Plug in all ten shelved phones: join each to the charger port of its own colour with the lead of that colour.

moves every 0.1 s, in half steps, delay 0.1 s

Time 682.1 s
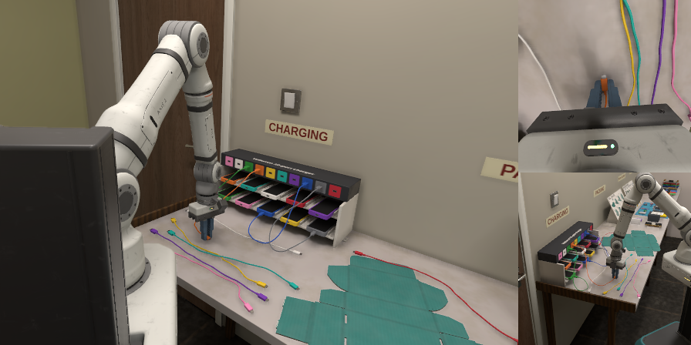C519 R465631472500600500430500429010e454486438

R496408527500466500500
R493396547500446500500
R490396564499432501500
R488408581497422500500
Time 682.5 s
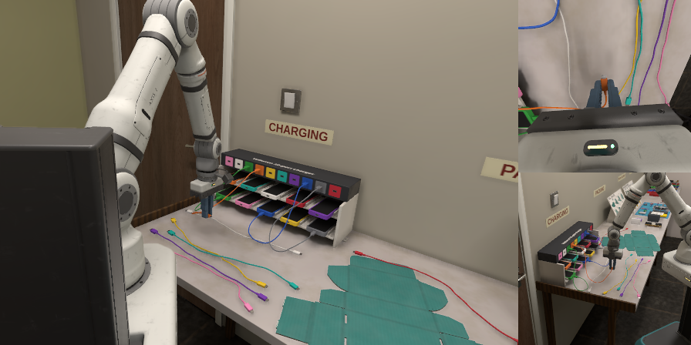C519 R463610480500600500459500409010e449476428

R486424593499418499500
R485444603500414500500
R486456608500414500500
R489470613500414500500
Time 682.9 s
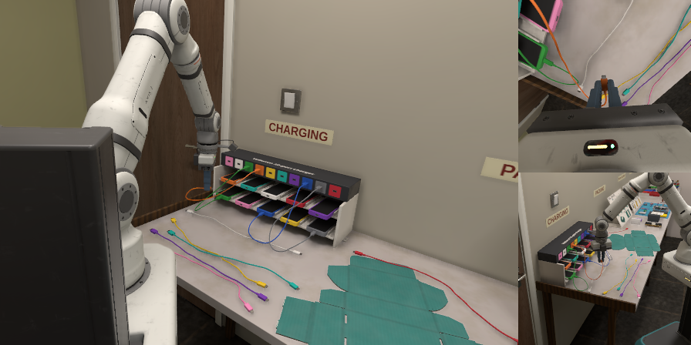C519 R460597501501600500519499402010e445478432

R495480619501416501500
R509498622501422501500
R523516616501428501500
R536542592500444500500
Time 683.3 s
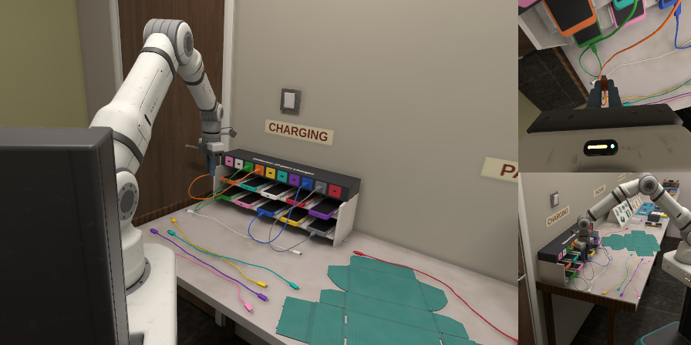C519 R462596525500600500569500428010e446492446

R540560565501460499500
R533560535503480500500
R521546515
R510524504
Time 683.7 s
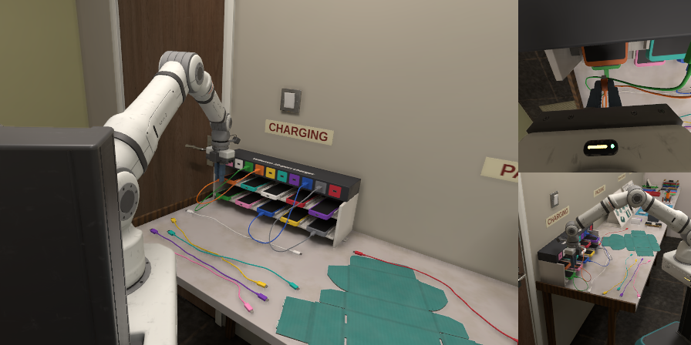C519 R468607535500600500581500442010e450505454

R503508500501500499500
hold
hold
hold
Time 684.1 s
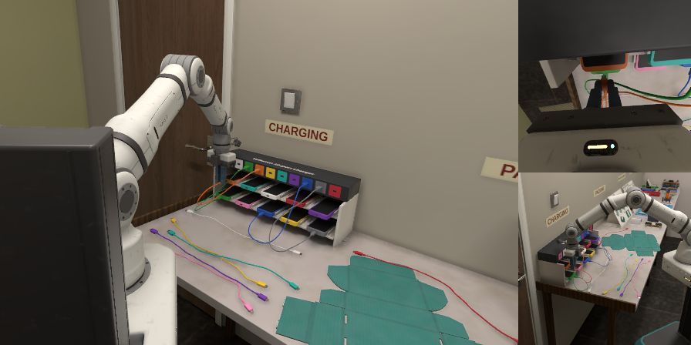C519 R469608535501600501581500442010e450505455

hold
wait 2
R507500504
R511500508
R511500508
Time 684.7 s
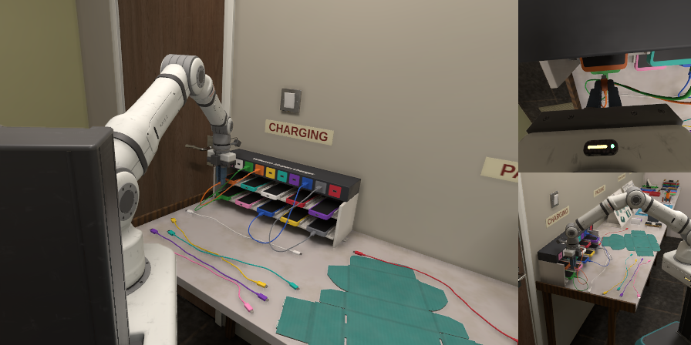C519 R469608535501600501581500442010e451506455

R507500507
R506500508
R509500511
R510500513
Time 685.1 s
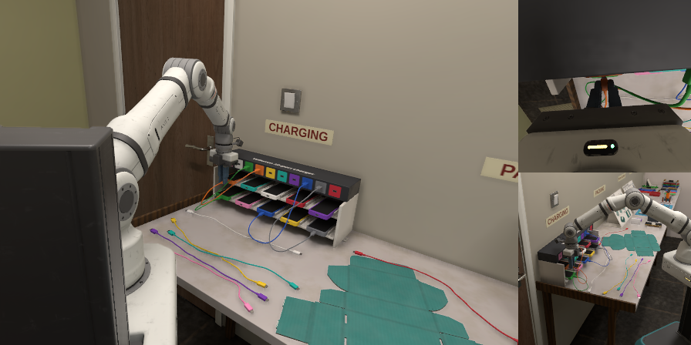C519 R471608537501600501581500442010e452508456

R511500514
hold
hold
hold
